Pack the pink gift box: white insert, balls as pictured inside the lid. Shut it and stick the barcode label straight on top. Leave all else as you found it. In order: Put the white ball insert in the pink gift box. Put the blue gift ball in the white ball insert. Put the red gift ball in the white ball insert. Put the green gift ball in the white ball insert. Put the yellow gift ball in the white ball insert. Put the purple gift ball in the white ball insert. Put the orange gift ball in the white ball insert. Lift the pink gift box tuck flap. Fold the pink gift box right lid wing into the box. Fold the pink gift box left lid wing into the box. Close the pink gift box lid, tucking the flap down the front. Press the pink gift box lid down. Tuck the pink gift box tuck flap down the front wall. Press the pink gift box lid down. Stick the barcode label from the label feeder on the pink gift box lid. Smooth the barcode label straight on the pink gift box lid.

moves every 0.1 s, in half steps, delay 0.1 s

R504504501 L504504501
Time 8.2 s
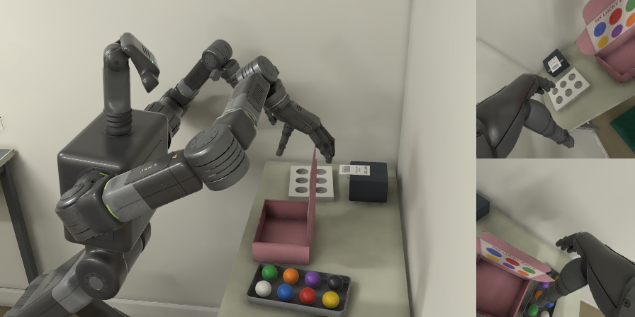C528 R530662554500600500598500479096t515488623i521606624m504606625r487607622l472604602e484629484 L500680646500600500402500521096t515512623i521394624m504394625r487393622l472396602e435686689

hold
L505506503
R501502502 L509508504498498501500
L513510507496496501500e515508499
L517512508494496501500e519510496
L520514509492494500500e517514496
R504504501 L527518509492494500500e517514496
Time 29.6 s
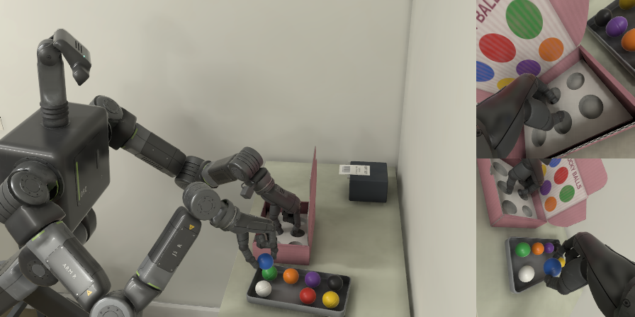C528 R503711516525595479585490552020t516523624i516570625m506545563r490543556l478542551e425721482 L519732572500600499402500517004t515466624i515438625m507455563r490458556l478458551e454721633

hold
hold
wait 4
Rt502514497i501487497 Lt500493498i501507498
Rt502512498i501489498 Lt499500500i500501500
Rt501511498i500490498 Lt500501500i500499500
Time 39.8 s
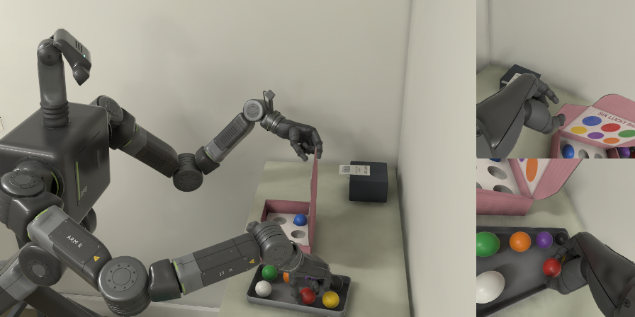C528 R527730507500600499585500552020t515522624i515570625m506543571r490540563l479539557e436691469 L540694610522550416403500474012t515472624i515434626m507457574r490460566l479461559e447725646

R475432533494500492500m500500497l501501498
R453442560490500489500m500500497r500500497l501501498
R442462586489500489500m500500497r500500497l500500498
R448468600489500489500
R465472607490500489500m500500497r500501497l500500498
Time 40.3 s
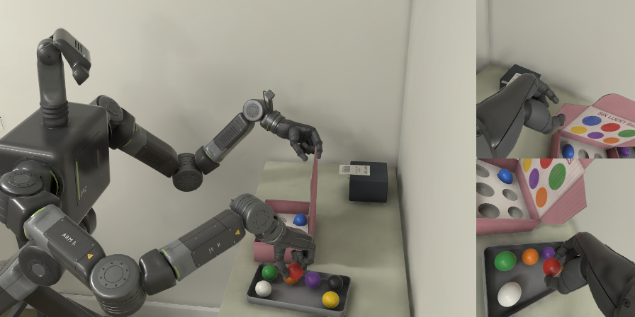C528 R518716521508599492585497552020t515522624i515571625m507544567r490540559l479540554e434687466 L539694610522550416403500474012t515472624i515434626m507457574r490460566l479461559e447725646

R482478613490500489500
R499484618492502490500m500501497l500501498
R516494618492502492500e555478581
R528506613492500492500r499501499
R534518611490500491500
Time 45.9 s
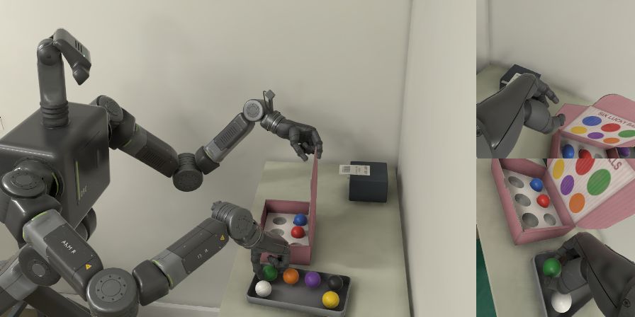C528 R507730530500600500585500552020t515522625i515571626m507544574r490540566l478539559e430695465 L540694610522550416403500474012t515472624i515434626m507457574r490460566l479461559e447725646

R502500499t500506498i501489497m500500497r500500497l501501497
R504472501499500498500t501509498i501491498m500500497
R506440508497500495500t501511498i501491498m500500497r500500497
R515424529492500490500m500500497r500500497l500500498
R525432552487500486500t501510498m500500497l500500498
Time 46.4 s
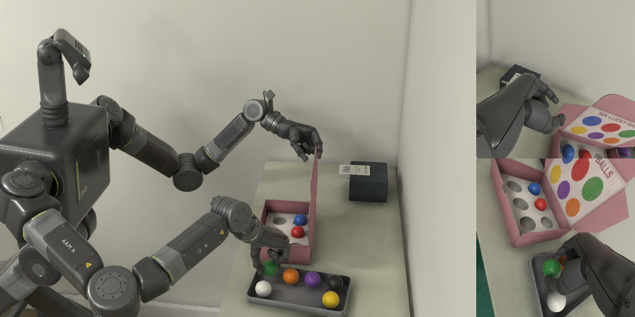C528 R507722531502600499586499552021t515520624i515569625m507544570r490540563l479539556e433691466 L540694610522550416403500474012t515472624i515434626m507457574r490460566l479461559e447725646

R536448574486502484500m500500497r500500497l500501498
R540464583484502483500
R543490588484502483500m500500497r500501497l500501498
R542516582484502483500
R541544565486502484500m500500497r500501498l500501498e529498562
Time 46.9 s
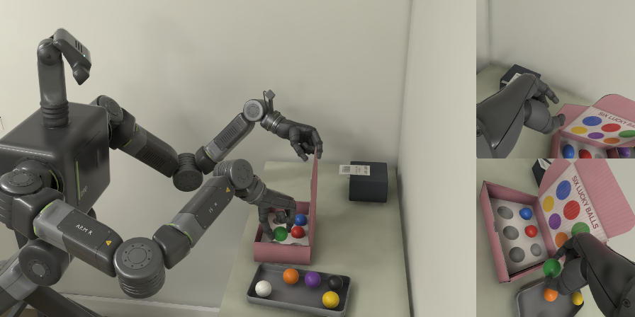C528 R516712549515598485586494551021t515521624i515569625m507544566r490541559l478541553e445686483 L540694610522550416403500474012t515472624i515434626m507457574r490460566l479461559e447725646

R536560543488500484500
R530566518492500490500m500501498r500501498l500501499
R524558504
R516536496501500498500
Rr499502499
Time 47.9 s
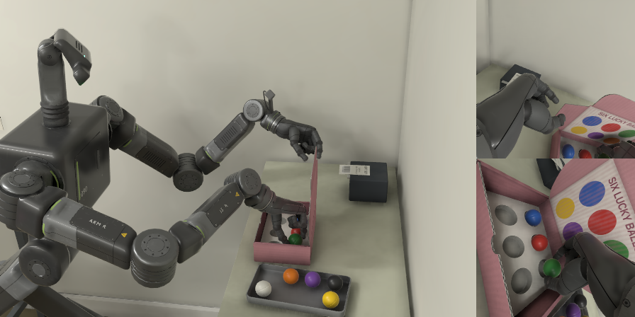C528 R524726557524595478585490551021t515521624i515569625m507545563r490543556l478542551e447691491 L540694610522550416403500474012t515472624i515434626m507457574r490460566l479461559e447725646

R502524499501498498500t501507499i501493499
R501522498t500502500i500498500
R501512498t500499500i500501500
Rt500498500i500501500
Rt500497500i500501500
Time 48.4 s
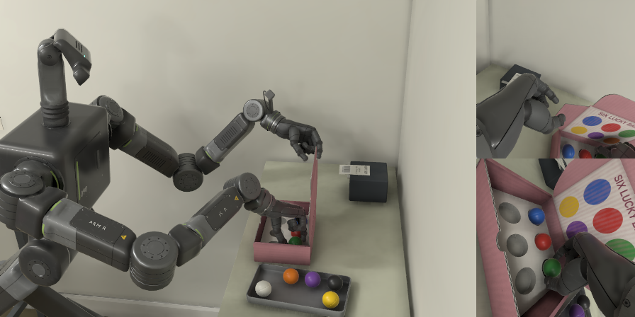C528 R524728557525594478585489552023t515520624i515571626m507545563r490543556l478542551e446693491 L540694610522550416403500474012t515472624i515434626m507457574r490460566l479461559e447725646

Ri500502500
Rt501494500i500504499
Rt501494500
Rt501493500i500502500
hold
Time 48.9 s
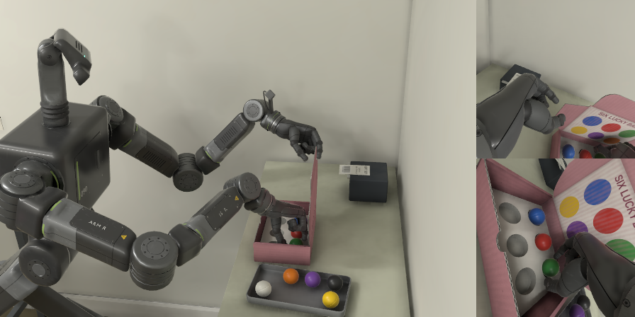C528 R524728557525594478585489552029t514516624i515575625m507545563r490543556l478542551e446693491 L540694610522550416403500474012t515472624i515434626m507457574r490460566l479461559e447725646

R501500496t502495500
R491464494501502502500
R479426486503502503500t502497501
R470416459507502506500t500503501i500501500m500499505r500499502l500500502e493450448
R465442422510504509500t499505501m500498507r500498506l501498505e477462423
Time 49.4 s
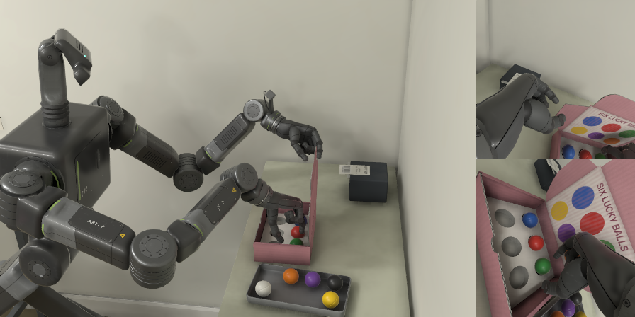C528 R520717554523595480585490551033t516512624i515575625m507545564r490543556l478542552e446688486 L540694610522550416403500474012t515472624i515434626m507457574r490460566l479461559e447725646

R471472393510506511500t499505500m500498508r500498504l500499503
R480496383510506511500i500501500m499500506r500498506l501498505
R495510381510504511500m499501504r500499505
R509518382511504511500m500501503
R533520391511506513500l500500502
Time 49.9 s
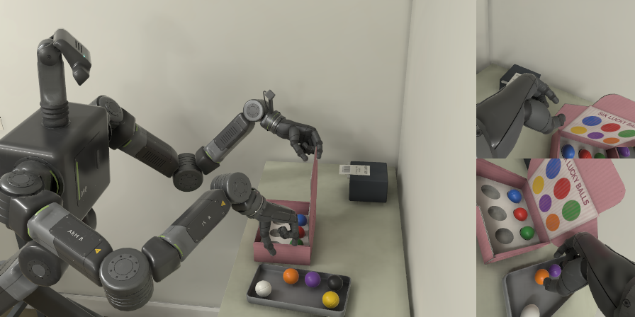C528 R516714527514598488588493547028t515517624i515577625m506544573r490540564l479539558e435687466 L540694610522550416403500474012t515472624i515434626m507457574r490460566l479461559e447725646

R558520400511506513500m500500501r500500502
R582518417511506511500r500500501
R596518428510506511500
R596516445510506509500
R584516456510506509500
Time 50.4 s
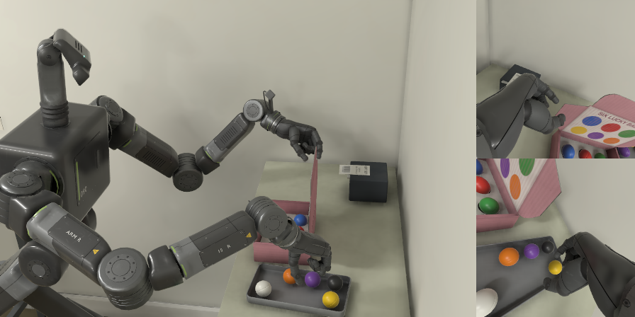C528 R531718508504600496591498542028t515517624i515577625m506544574r490540566l478539559e437686469 L540694610522550416403500474012t515472624i515434626m507457574r490460566l479461559e447725646

R557512474507504506500
R525506490503502503500
hold
hold
hold
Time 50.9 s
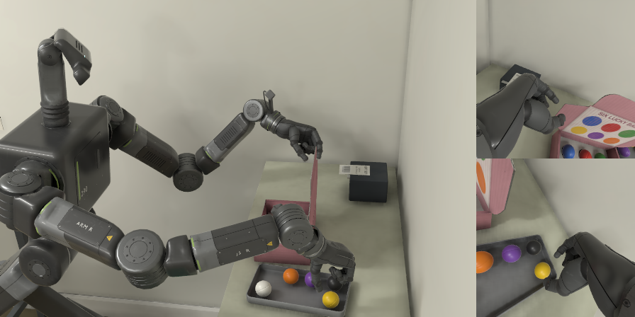C528 R540719504500600500592500540028t515517624i515577625m506544574r490540566l478539559e444683479 L540694610522550416403500474012t515472624i515434626m507457574r490460566l479461559e447725646

hold
hold
R506506502
hold
hold
hold
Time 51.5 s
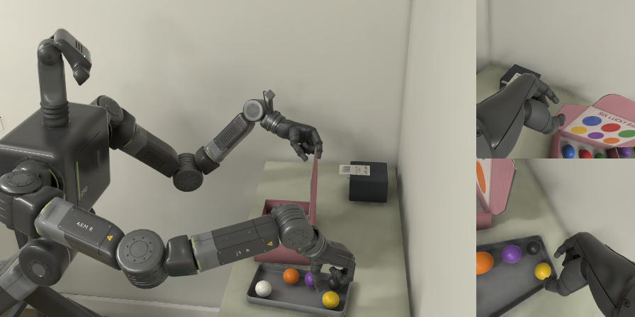C528 R540720504500600500592500540028t515517624i515577625m506544574r490540566l478539559e445683479 L540694610522550416403500474012t515472624i515434626m507457574r490460566l479461559e447725646

R501524496
R501544496
R501558498e492512490
R504550499e495508495
R502534499e496506493
R502518499
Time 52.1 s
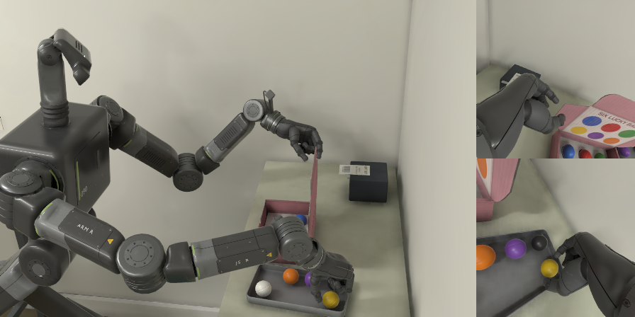C528 R540729504500600500592500540028t515517624i515577625m506544574r490540566l478539559e444687480 L540694610522550416403500474012t515472624i515434626m507457574r490460566l479461559e447725646

R504504499
Rt500503500i500497500
Rt500508500i500491500
Rt499512500i500488500
Rt500504499i501495499l501500500
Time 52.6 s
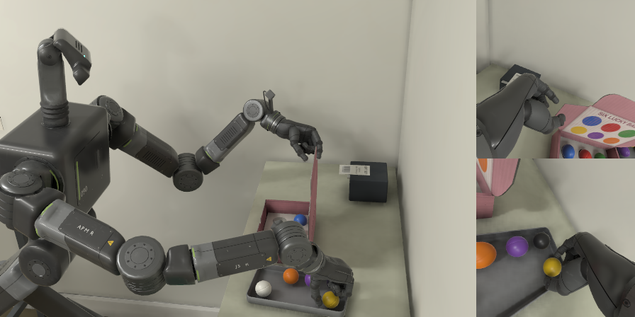C528 R540730504500600500592500540022t515521625i515572626m506544574r490540566l478539559e444687480 L540694610522550416403500474012t515472624i515434626m507457574r490460566l479461559e447725646

Rt500507498i501493498m500500497r500500497l501500498
Rt501508498i501492498
R502498499t501510498i501491498m500500497r500500497l501500497
R498470501499498502500m500500497r500500497
R488440507m500500497l501500498
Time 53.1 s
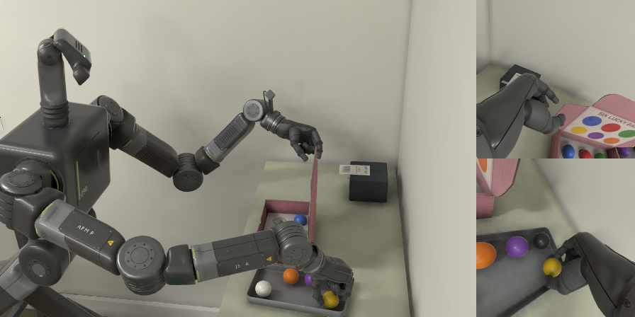C528 R540729504500600500592500540020t515522624i515571625m506544571r490540563l479540557e443686479 L540694610522550416403500474012t515472624i515434626m507457574r490460566l479461559e447725646

R462430525502496501500m500500497r500500497l500500498
R437444543
R421456553503496503500m500500497r500501497l500500498e464490441
R420464559503496503500
R424470569503496503500t501509499m500500497r500501497l500501498
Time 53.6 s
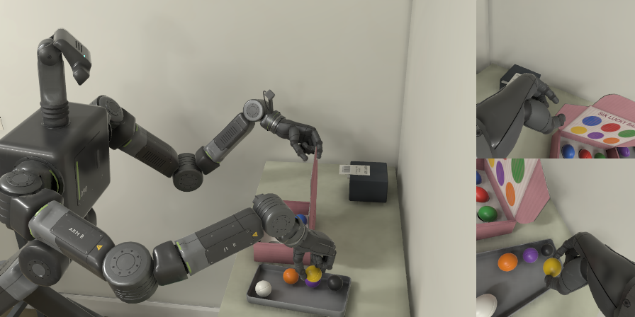C528 R527714513500600501591500543020t515522624i515571625m506544566r490540559l479540554e437684468 L539694610522550416403500474012t515472624i515434626m507457574r490460566l479461559e447725646

R431476579503496503500
R445486591503496503500m500501498r500501498l500501498
R457496598501496502500
R474506605501496502500
R486512608501496502500t502509498m500501499r499502499l500501499
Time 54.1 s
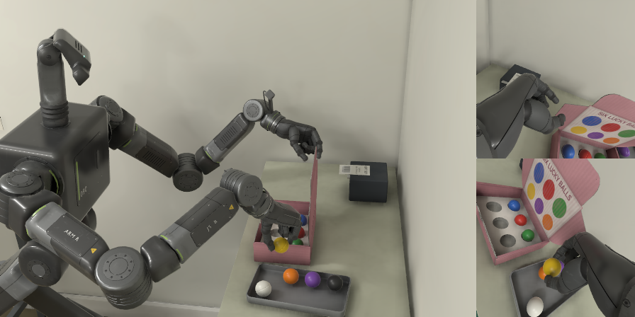C528 R512709534499600503589500545020t515522625i515571625m506545563r490542556l478541551e439685471 L540694610522550416403500474012t515472624i515434626m507457574r490460566l479461559e447725646

R500518610503496503500e538494560
R506522609
R513524607502498501500
R513526605502498501500
R516528602
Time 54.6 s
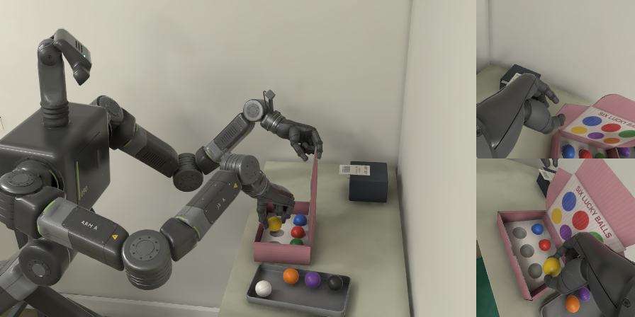C528 R512713562497600504588501548021t516522624i515571625m506545563r490543555l478542550e448686489 L540694610522550416403500474012t515472624i515434626m507457574r490460566l479461559e447725646

R516528595502498501500
R517528590
R516532581502498499500
R512542557502498499500e506500547
R508550531
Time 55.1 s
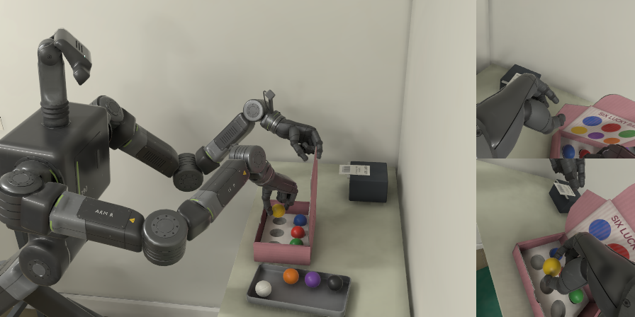C528 R515720585496600505587500549021t516522624i515571625m506545563r489543555l478542550e452688507 L540694610522550416403500474012t515472624i515434626m507457574r490460566l479461559e447725646

R506536508
L503504497
Rt499509499
hold
hold
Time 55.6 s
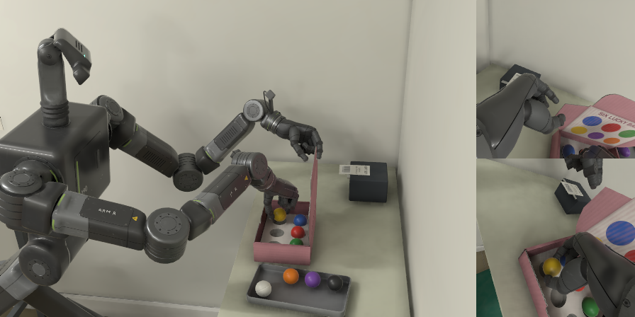C528 R516725587497600506587500549021t516522625i515571625m506545563r489543555l478542550e451690509 L540694610522550416403500474012t515472624i515434626m507457574r490460566l479461559e447725646

hold
hold
R501502498
hold
hold
Rt502509498i501492499
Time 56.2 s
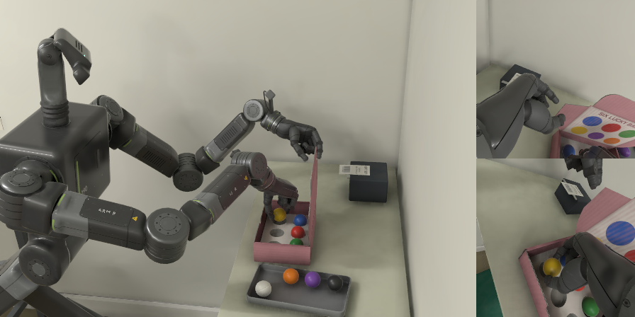C528 R515725587497600506587500549021t515522625i515571625m506545563r489543555l478542550e451690508 L540694610522550416403500474012t515472624i515434626m507457574r490460566l479461559e447725646

hold
hold
R502514499
R502524499t500506499i500493499
R502524499t500502500i500498500
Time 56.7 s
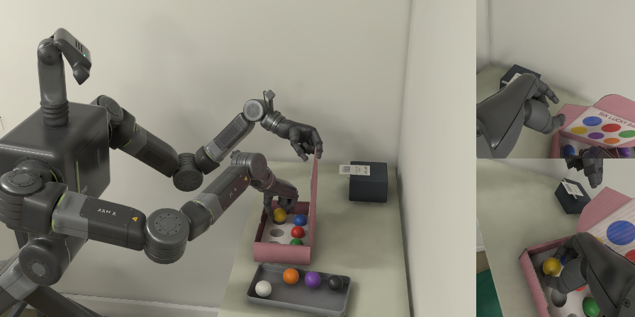C528 R515727587497600506587500549021t516523624i515571626m506545563r489543555l478542550e451691509 L540694610522550416403500474012t515472624i515434626m507457574r490460566l479461559e447725646

Rt500499500i500501500
Rt500499500
Rt500498500i500502500
Rt500498500i500502500
Rt500495500i500504500m500499502r500499501l500499501
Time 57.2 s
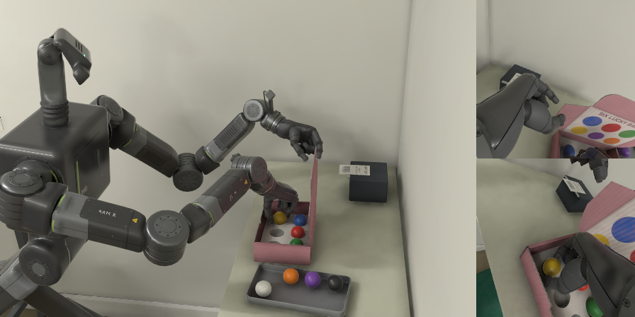C528 R516728587497600506587500549024t516520625i515574626m506545563r489543555l478542550e451691509 L540694610522550416403500474012t515472624i515434626m507457574r490460566l479461559e447725646

Rt499496500m500499505r500499502l501497503
Rm500500506r500498506l500499504
Rm500500506r500499504l501498504
R503496497m500500506r500498506l501499505
R503460490m500499505r500499505l501499504
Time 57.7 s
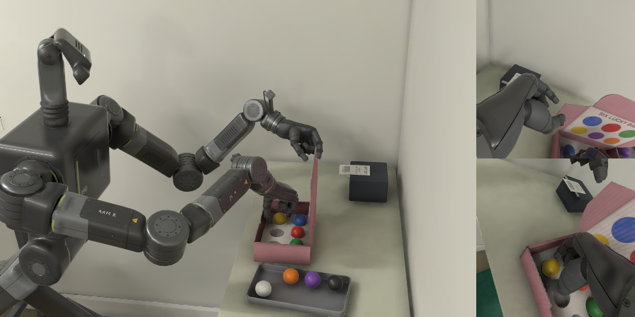C528 R516728587497600506587500549029t515517625i515577626m506544571r490541561l478539556e451691509 L540694610522550416403500474012t515472624i515434626m507457574r490460566l479461559e447725646

R502422478r500499505l501500503
R498412446m500499502r500500502
R492430413498498501500r500500501l500500501
R492448392e488466412
R493452388l500500501
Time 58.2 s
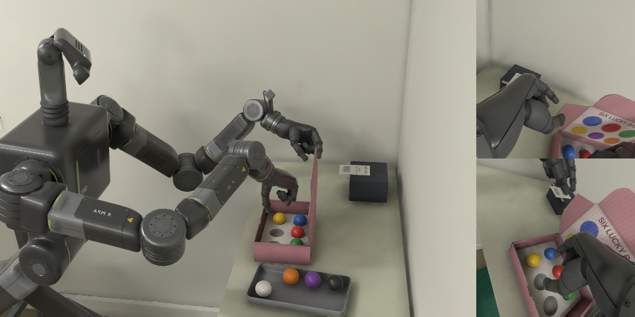C528 R514710572497600505587500550029t515517625i515577626m506543574r490540566l478539559e450684496 L540694610522550416403500474012t515472624i515434626m507457574r490460566l479461559e447725646

R493456388498500499500
R495456389
R497454387
R499456388499498502500
R503460387
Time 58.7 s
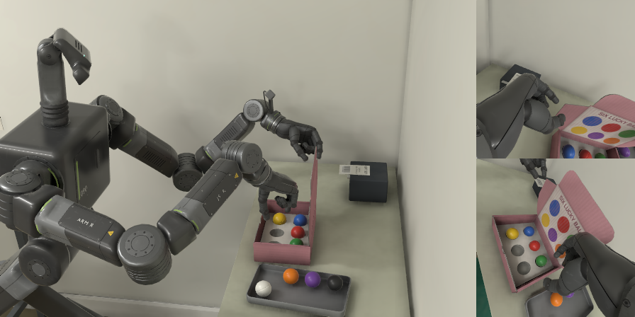C528 R512698545498600504586500550029t515517625i515577626m506543574r490540566l478539560e444680477 L540694610522550416403500474012t515472624i515434626m507457574r490460566l479461559e447725646

R512466387498498499500e472468443
R528480387
R543498400496498499500
R557536433
R568570464
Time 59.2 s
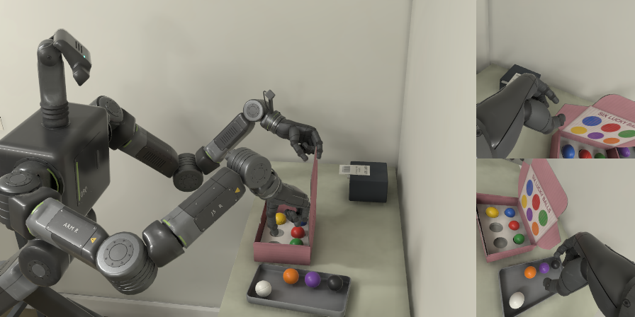C528 R520695520498600502586500552029t515517625i515577626m506543574r490540566l478539560e439677469 L540694610522550416403500474012t515472624i515434626m507457574r490460566l479461559e447725646

R564592494498500499500
R553592510497500497500
R539590517497498497500
R529588514
R517560507
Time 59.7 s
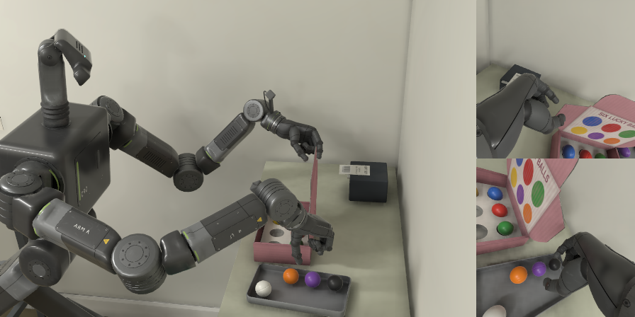C528 R531716521499600500585501553029t515517625i515577626m506543574r490540566l478539560e443685478 L540694610522550416403500474012t515472624i515434626m507457574r490460566l479461559e447725646

R508528502499500498500
hold
hold
hold
R504524501
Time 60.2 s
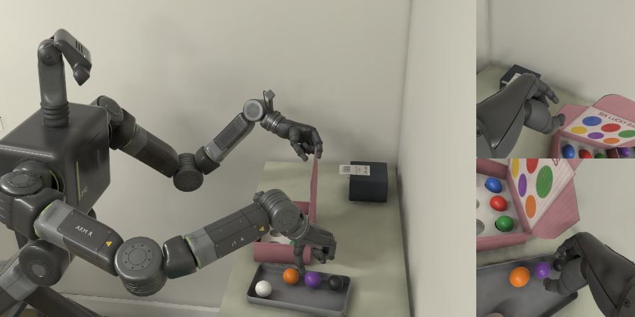C528 R532719522500600500585500553029t515517625i515577626m506543574r490540566l478539560e443687478 L540694610522550416403500474012t515472624i515434626m507457574r490460566l479461559e447725646

R503546503502502501500
R503560503e493514496
R502552499
R502534499
hold
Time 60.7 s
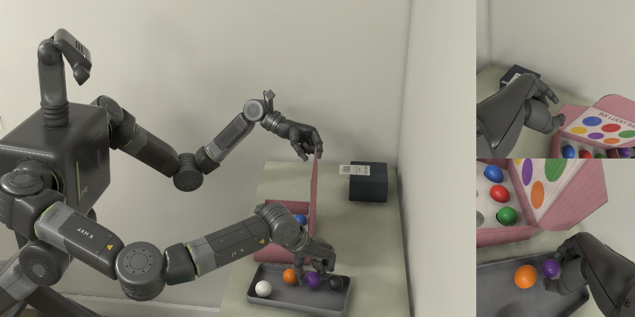C528 R532730522500600500586500552029t515517625i515577626m506543574r490540566l478539560e442691479 L540694610522550416403500474012t515472624i515434626m507457574r490460566l479461559e447725646

hold
Rt500503500i500496500
Rt500509500i500491500
Rt500509500i500490500
Rt500506499i500494499m500500499r500500499l501500499
Rt500509498i501491498m500500497r500500497l501500497
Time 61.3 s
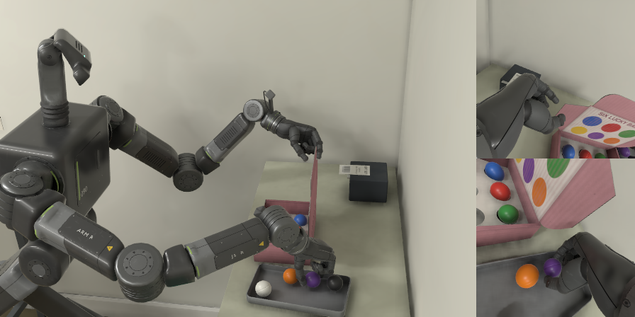C528 R532730522500600500586500552020t515522625i515571626m506543574r490540566l478539560e442691479 L540694610522550416403500474012t515472624i515434626m507457574r490460566l479461559e447725646

hold
R503498497t500510498i501490498m500500497r500500497l501500497
R496470493t501510498m500500497r500500497l501501497
R480438489502500501500m500500497
R450432487504502501500m500500497r500500497l500500498
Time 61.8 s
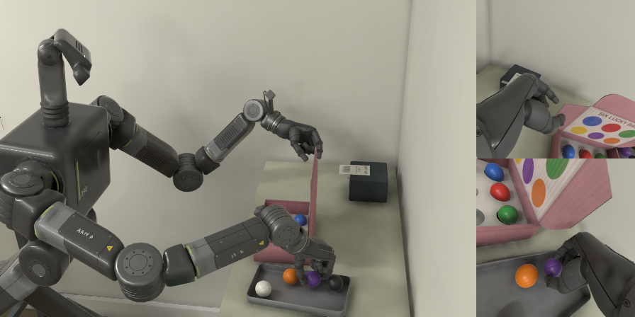C528 R531726522500600500585500552019t515523624i515571626m506543570r490540561l479539555e441689476 L540694610522550416403500474012t515472624i515434626m507457574r490460566l479461559e447725646

R421446493503502503500m500500497r500501497l500500498
R417462525503502503500
R431466562503500503500m500500497r500501498l500501498
R454476595503500503500e513482512
R472484611
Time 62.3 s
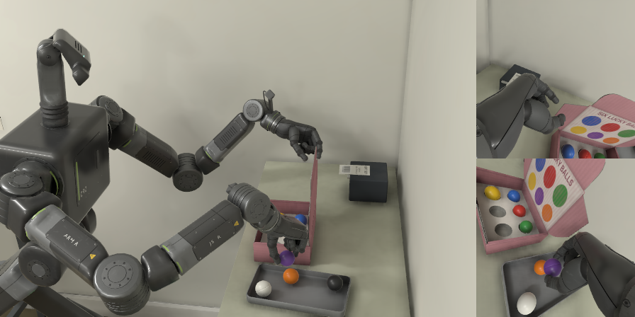C528 R514713528499600503586499551019t515523624i515571626m506543565r490541558l479540552e436688468 L540694610522550416403500474012t515472624i515434626m507457574r490460566l479461559e447725646

R490494615501502502500m500501498r500501499l500501499
R500504616503502503500
R506514616
R510522610m500501499r499501499l500501500
R510536602502500501500
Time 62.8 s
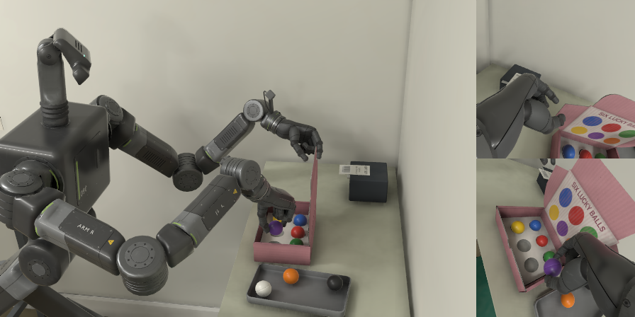C528 R511712554497600505587500550020t515523624i515571626m506544563r490542557l478541551e444687482 L540694610522550416403500474012t515472624i515434626m507457574r490460566l479461559e447725646

R512546588504502501500
R510560556e510512540
R505562526
R503546505
hold
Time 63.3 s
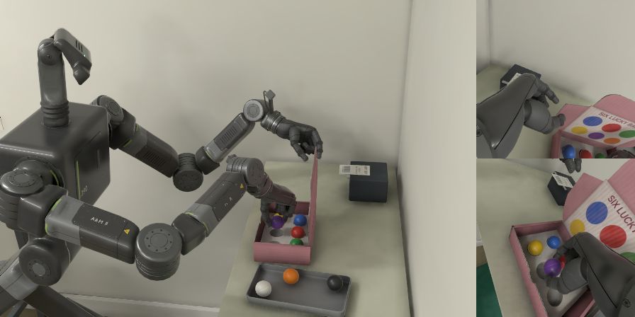C528 R513725573496600506587500549020t515523624i515571626m506545562r489542556l478542551e448693496 L540694610522550416403500474012t515472624i515434626m507457574r490460566l479461559e447725646

hold
hold
hold
R501516496
R501526496499498502500t500507499i501493499
R501524496t500502500i500497500
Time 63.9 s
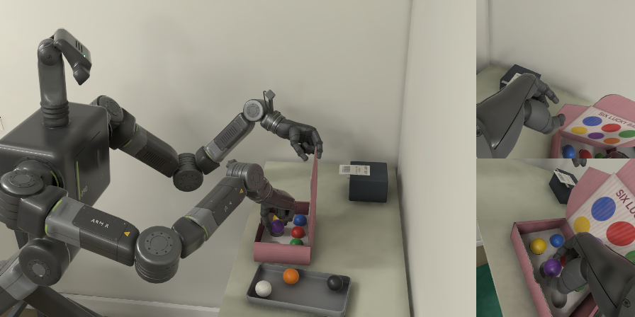C528 R513727573497600506587500549020t515523624i515571626m506545562r489542556l478542551e448694496 L540694610522550416403500474012t515472624i515434626m507457574r490460566l479461559e447725646

Rt500499500i500501500
Rt500499500i500501500
Rt500498500i500502500
Rt500498500i500502500
Rt500495500i500505500m500499502r500499501l500499501
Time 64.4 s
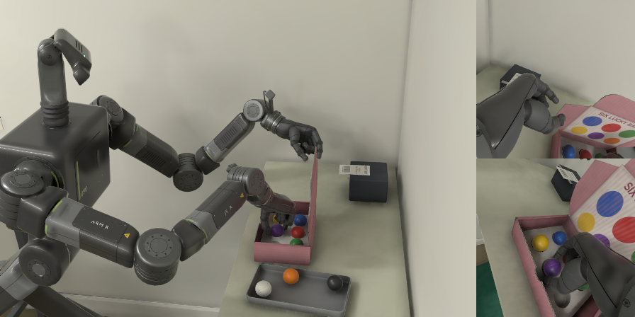C528 R513729573496600506587501550023t515521625i515573626m506545562r489542556l478542551e447694496 L540694610522550416403500474012t515472624i515434626m507457574r490460566l479461559e447725646

Rt500497500m500499506r500499504l500500503
Ri500502500l500499504
Rm500500506r500499507l501498506
R502498499m500500506
R503470495500504500500r500499505l501500502
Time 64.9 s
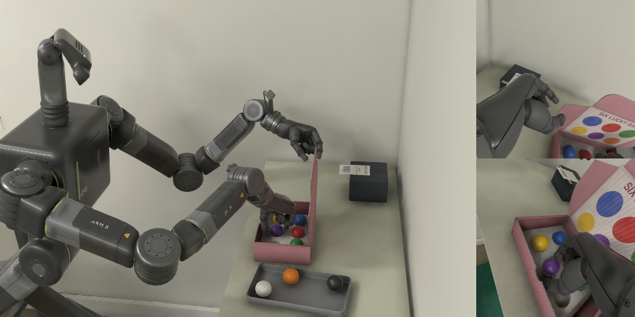C528 R513729573496600506587501550028t515517625i515577626m506544569r490541562l478540557e447694496 L540694610522550416403500474012t515472624i515434626m507457574r490460566l479461559e447725646

R505442489500510500500m500500504l501500502
R512438464498520499500
R515458438498530499500
R513476412498532499500
R504484400498532501500
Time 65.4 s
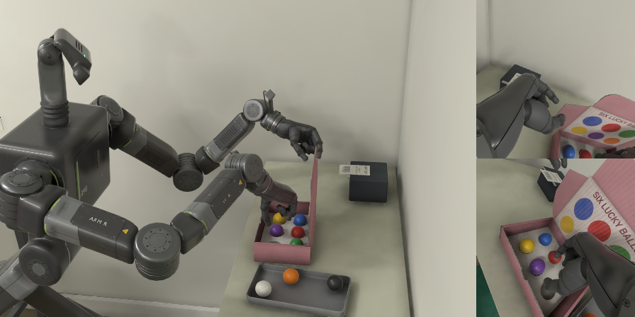C528 R515717565498600505593500536028t515517625i515577626m506544574r490540566l479539559e447689490 L540694610522550416403500474012t515472624i515434626m507457574r490460566l479461559e447725646

R494490393496530501500e476482429
R487494393496530499500e472484428
R485502394496530499500e467488431
R490506400498532501500e468494442
R503512412498534501500e477494461
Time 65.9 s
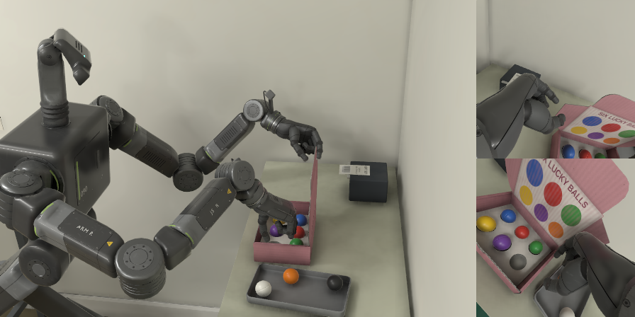C528 R512715539500600503599500510028t515517625i515577626m506544574r490540566l479539559e440688474 L540694610522550416403500474012t515472624i515434626m507457574r490460566l479461559e447725646

R519520429496536501500e491494481
R535526454496536501500
R544528475496534499500
R532520490498522499500
R516512496498510499500
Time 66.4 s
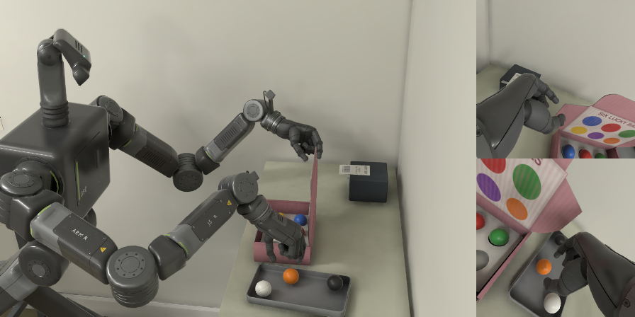C528 R518719526500600501598500481028t515517625i515577626m506544574r490540566l479539559e441689475 L540694610522550416403500474012t515472624i515434626m507457574r490460566l479461559e447725646

R502504499
hold
hold
R504524499
R504546501
